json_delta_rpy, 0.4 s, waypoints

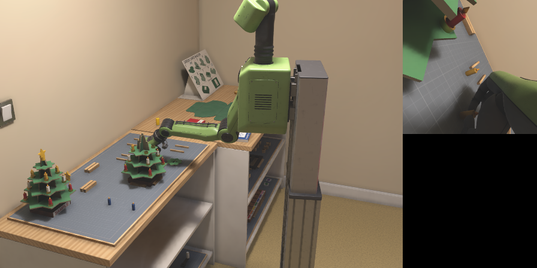R 572 -400 24, 0 -42 -91, 100 0 0, 1, tips 18 34 106, 19 57 108, 6 43 69, -10 40 62. Base. Camera 46 1506 949, 13 -91 -38, -99 -14 -1

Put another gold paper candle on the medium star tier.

{"arm": {"position": {"x": 0.0, "y": 0.0, "z": 8.0}, "rotation": {"roll": -0.1, "pitch": -0.1, "yaw": -0.1}, "grip": 0.00, "thumb": {"thumb_x": 0.6, "thumb_y": 2.3, "thumb_z": -1.4}, "index": {"index_x": 0.6, "index_y": -3.7, "index_z": -1.8}, "middle": {"middle_x": 0.0, "middle_y": 0.0, "middle_z": -4.3}, "ring": {"ring_x": 0.0, "ring_y": 0.5, "ring_z": -2.7}}, "base": {"forward": 0.0, "left": 0.0, "turn_left": -0.1}}
